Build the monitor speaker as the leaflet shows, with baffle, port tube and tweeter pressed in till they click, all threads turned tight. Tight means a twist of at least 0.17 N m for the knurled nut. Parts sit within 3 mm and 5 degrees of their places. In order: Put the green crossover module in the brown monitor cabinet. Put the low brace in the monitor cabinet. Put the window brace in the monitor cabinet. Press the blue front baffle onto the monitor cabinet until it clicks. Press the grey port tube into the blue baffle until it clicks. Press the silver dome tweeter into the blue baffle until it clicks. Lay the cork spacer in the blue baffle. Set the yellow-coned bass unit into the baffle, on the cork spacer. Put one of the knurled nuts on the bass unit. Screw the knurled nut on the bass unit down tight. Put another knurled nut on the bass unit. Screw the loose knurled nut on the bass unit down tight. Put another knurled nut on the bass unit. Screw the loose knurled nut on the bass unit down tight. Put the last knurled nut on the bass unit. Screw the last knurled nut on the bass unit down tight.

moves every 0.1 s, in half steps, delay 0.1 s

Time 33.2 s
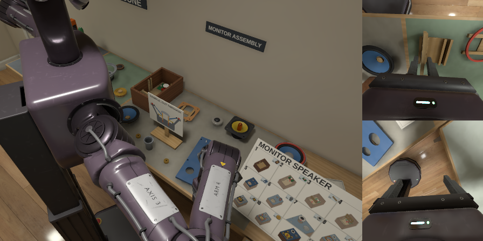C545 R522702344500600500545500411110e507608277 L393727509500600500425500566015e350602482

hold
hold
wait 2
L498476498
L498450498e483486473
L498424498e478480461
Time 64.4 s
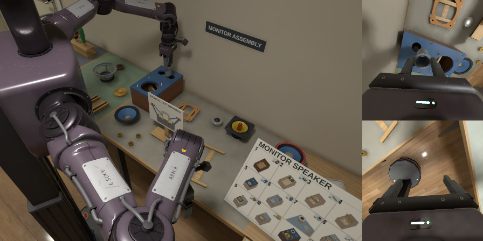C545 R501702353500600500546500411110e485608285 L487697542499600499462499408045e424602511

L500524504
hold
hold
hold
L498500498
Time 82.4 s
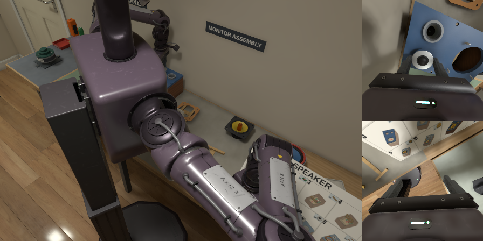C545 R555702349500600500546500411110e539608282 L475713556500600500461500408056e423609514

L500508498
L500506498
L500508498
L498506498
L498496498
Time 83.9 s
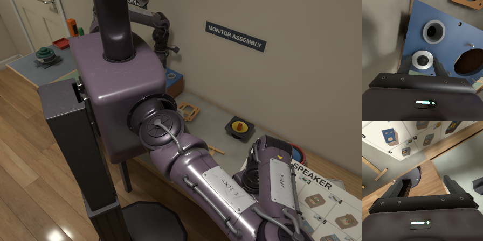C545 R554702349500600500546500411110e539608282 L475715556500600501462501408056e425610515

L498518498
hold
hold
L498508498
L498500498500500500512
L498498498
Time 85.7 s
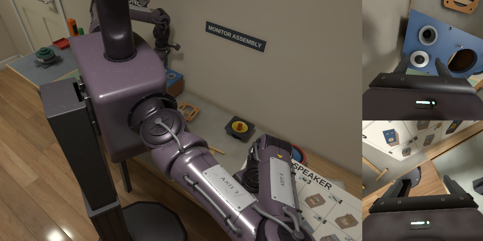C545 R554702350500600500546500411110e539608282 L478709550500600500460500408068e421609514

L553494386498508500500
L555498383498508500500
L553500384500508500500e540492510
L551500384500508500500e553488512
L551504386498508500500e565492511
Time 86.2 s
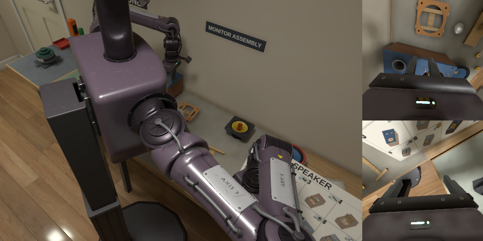C545 R555702349500600500546500411110e539608282 L492708519500600500453500412030e425609515

L545530394498508500500e579504511
L540558412500506498500e586512506
L524584445
L509594478
L500578494
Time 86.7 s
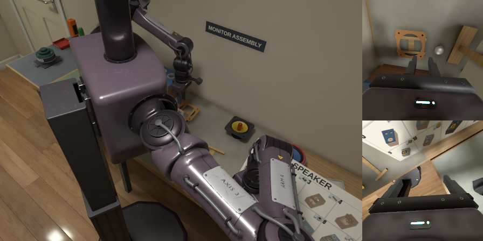C545 R555702349500600500546500411110e539609282 L504720494500600500448500414030e445611517

L496554500500502500500
L496526502
hold
hold
L498500500
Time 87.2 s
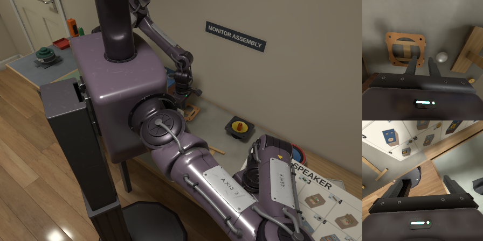C545 R555702349500600500546500411110e539609282 L504733494500600500448500415030e451616516

L498502500
L498514500
L500528502
L500536502500498500500
L500538500
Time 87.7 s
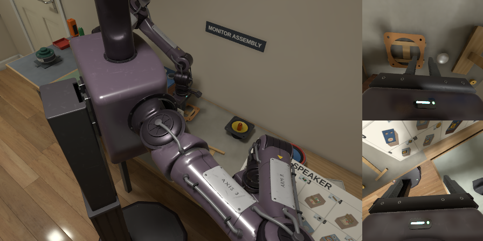C545 R555702349500600500546500411110e539609282 L504736494500600500448500415030e452617516

L500534500
L500526500500500498500
hold
L496502498
hold
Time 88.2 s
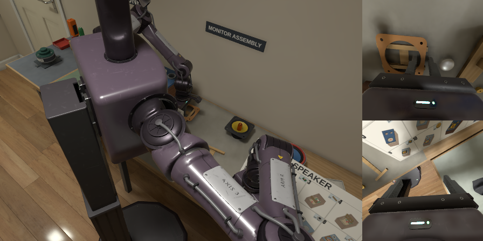C545 R555702349500600500546500411110e539609282 L504744494500600500449500414030e455622514

L498500500500500500479
hold
hold
hold
hold
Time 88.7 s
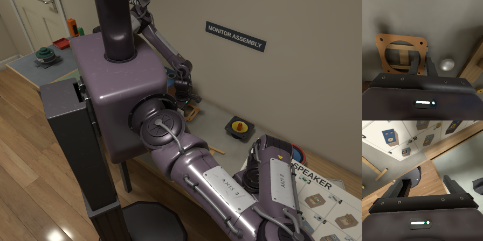C545 R555702349500600500546500411110e539609282 L504744494500600500449500414013e455622514

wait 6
L498498502
hold
L498500500
hold
L498496498
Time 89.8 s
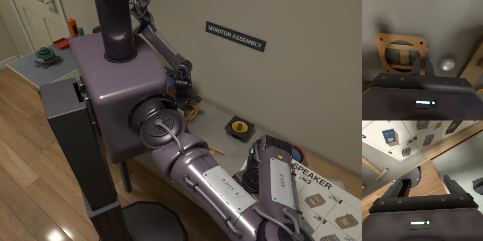C545 R555702349500600500546500411110e539609282 L504744494500600500449500414010e455622514

L498476498
L498452500
L498424500
L496404500
L490390502
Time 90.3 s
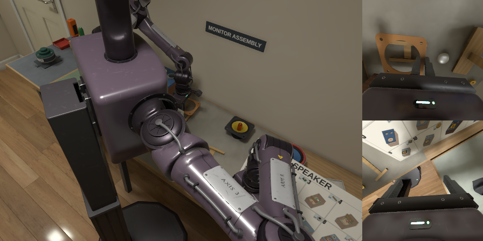C545 R555702349500600500546500411110e539609282 L504731494500600500449500414010e450617516

L476388507
L445412518500504502500
L413440532500506502500
L392470539500506500500
L384492541500506500500
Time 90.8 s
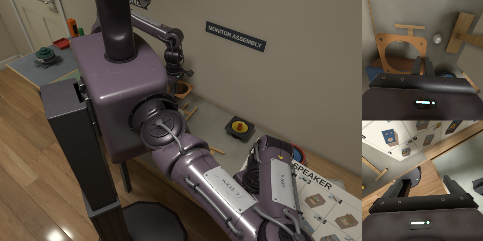C545 R555702349500600500546500411110e539609282 L491708500501600500446501416010e428609515

L382500541498506502500
L386500539498506502500
L396500537500506500500
L409502532502506500500e431490445
L435510521e465480468
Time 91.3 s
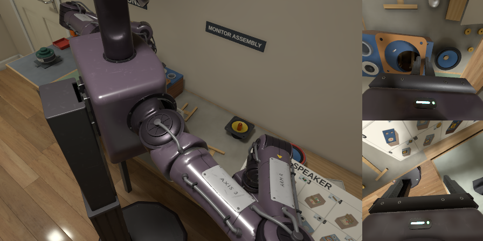C545 R554702349500600500546500411110e539608282 L460708511501600499441500419010e394613500

L462516512e489486486
L484512507e500498496
Le502502502
hold
hold
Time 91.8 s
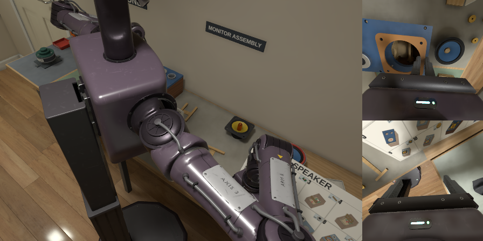C545 R555702349500600500546500411110e539608282 L453711514500600500440500420010e389611495

hold
hold
L500498498
L500498496
hold
hold
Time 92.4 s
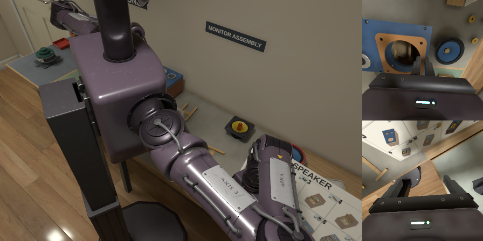C545 R555702349500600500546500411110e539608282 L453711514500600500440500420010e388611495

hold
L500502498
L500506498
L498510498500502502500
L498510498
L498510498500500500500
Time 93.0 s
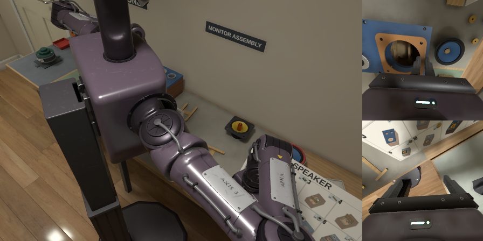C545 R555702349500600500546500411110e539608282 L453712513500600500440500420010e389611496

L498510498
L498510498
L498510498
L500510498
L500510498
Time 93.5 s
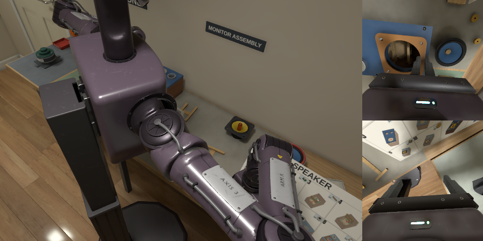C545 R555702349500600500546500411110e539608282 L453715513500600500440500420010e390610497

L498508498
L498504498
L498498498
hold
L500500500
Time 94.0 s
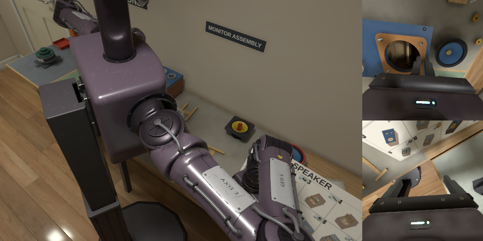C545 R555702349500600500546500411110e539608282 L453716513500600500440500420010e391610497

hold
hold
hold
L500498498500500500512
hold
hold
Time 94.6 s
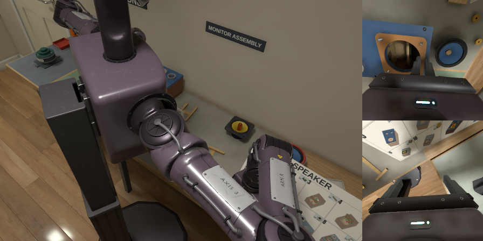C545 R555702349500600500546500411110e539608282 L453716513500600500440500420010e391610497

hold
hold
hold
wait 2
L502476498
L512456493500500500518
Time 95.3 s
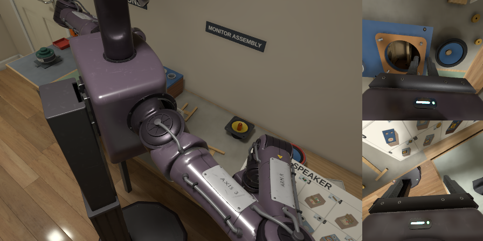C545 R555702349500600500546500411110e539608282 L453716513500600500440500420022e391610497

L545458480
L581472468
L604486461
L614494459
L616498457
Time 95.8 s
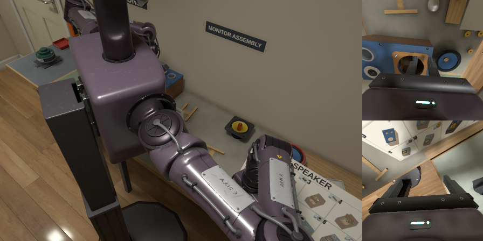C545 R554702349500600500546500411110e539608282 L469708507500600500440500420034e402611505

L614498455
L612498453500500498500e632500534
L612498455e635498520
L614498457e630500508
L614498455e632504494
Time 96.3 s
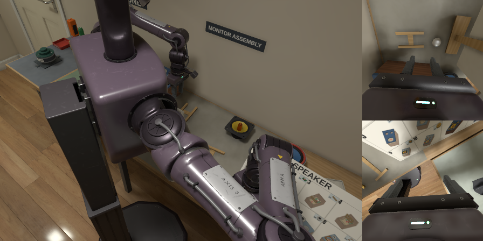C545 R555702349500600500546500411110e539608282 L502708495500600500440500420040e437611517

L616498455
L614500455
L612498457
L612498457
L614498455e611496439
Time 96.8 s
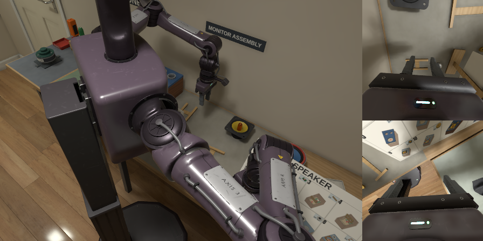C545 R555702349500600500546500411110e539608282 L534708483499600500440499420040e471613511

L614498457e611488427
L614498459e604496415
L610504459e594510404
L592524464e582524400
L569548473
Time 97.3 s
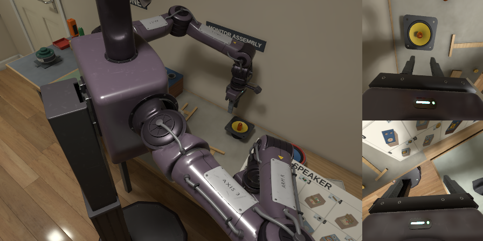C545 R555702349500600500546500411110e539609282 L566708470499600500440499420040e500613489

L536552488
L508544500500502498500
L496526504
hold
hold
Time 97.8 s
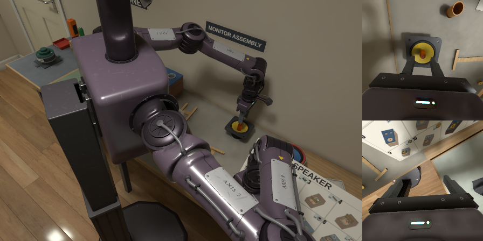C545 R555702349500600500546500411110e539608282 L576720466500600499439499420040e508621474

hold
hold
hold
L492498502
hold
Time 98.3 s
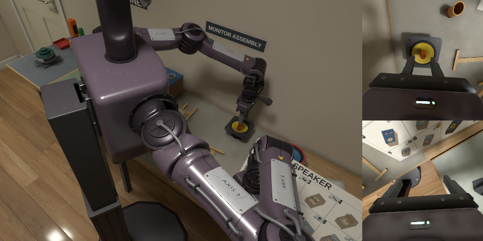C545 R555702349500600500546500411110e539608282 L577720466500600500439500420040e508621474

L494498502
hold
hold
hold
L492516500500498500500
L490534500500496500500
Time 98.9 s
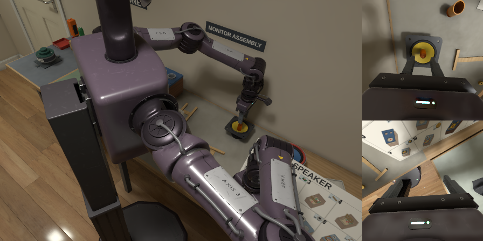C545 R555702349500600500546500411110e539608282 L576720467500600500439500420040e508621475

L492538500
L496536500
L496534500
L494530500
L496516500
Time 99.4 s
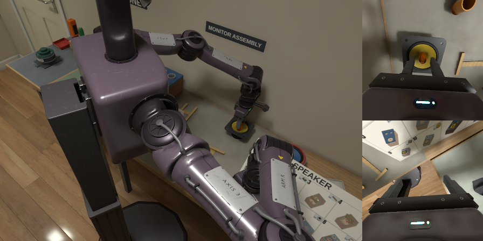C545 R555702349500600500546500411110e539608282 L575730467500600500441499419040e508627471

hold
hold
L494498500500500500471
hold
hold
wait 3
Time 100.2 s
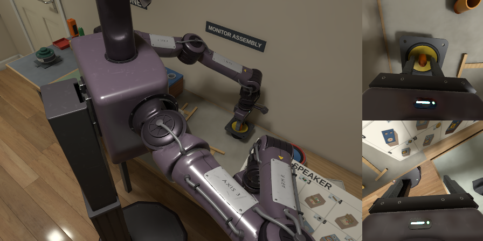C545 R555702349500600500546500411110e539608282 L575733467500600500441500419040e509629469

hold
hold
hold
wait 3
L496472500
L496446500
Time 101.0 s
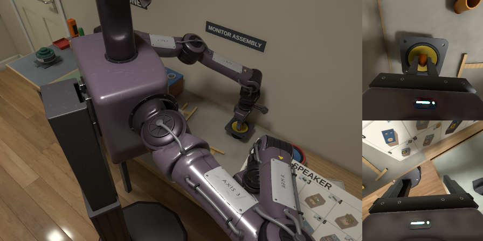C545 R555702349500600500546500411110e539608282 L575733467500600500441500419021e509629469

L496412502
L492388500
L490372502
L478376509e482418535
L449398526e460418556
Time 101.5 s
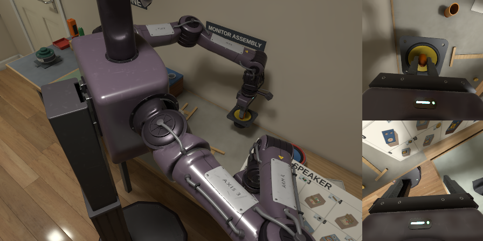C545 R555702349500600500546500411110e539609282 L575709467500600500441500419021e506614480

L414430542e435434575
L390464553500500500500e418460582
L382486557
L382496557
L384496555
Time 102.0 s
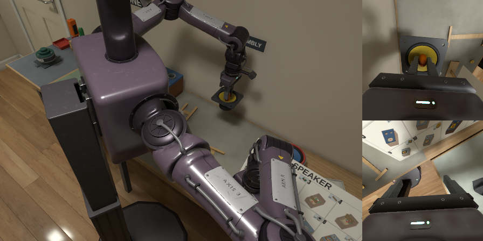C545 R555702349500600500546500411110e539608282 L552693478500600500441500419021e486599501

L384496553500502502500
L384496553
L384496553
L382496555
L384496555
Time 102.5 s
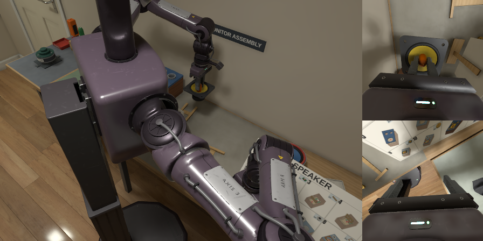C545 R555702349500600500546500411110e539608282 L521693494500600500440500420021e454600515

L384496555500500500500
L386496553
L390496549
L416496536
L445496524
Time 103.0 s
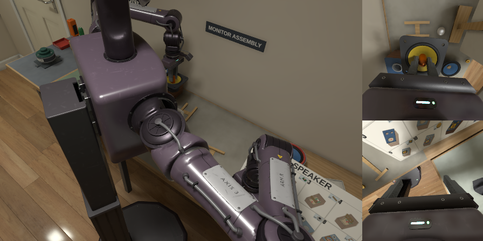C545 R554702349500600500546500411110e539608282 L490693509500600500440500420021e418608513

L463496520
L465496518
L461496516
Re502502502 L447496520e461500478
L421498536
